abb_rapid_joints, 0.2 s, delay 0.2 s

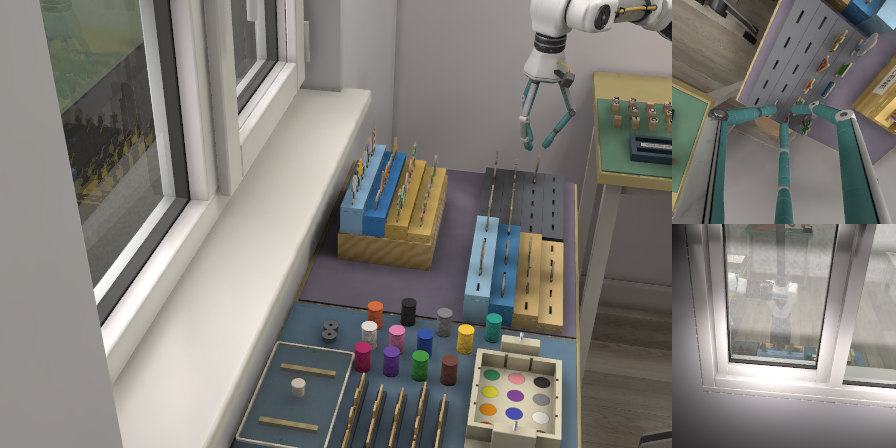R joints 148 60 -97 122 117 -100 57, 563 -255 106, 1 1 -100, 99 10 1, 27, tips 0 -20 199, 17 10 200, -17 10 200. Torso joints 96. Base. Camera 453 1395 937, 26 -80 -54, -95 -31 0
MoveAbsJ [147.8,59.9,-97.1,121.7,117.0,-100.2,57.4], vmax, fine, tool0;
g_MoveTo 26.9;
Set_thumb [0.0,-19.9,199.2];
Set_index [17.3,10.0,199.5];
Set_middle [-17.0,9.9,199.7];
Set_torso [96.3];
Set_base [0.0,0.0,0.0];

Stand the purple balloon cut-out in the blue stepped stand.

MoveAbsJ [142.7,65.3,-99.1,126.4,110.5,-97.5,55.7], vmax, fine, tool0;
Set_thumb [0.0,-20.0,199.2];
Set_index [16.9,9.6,199.6];
Set_middle [-16.9,10.0,199.7];
Set_base [-0.1,-0.1,0.0];
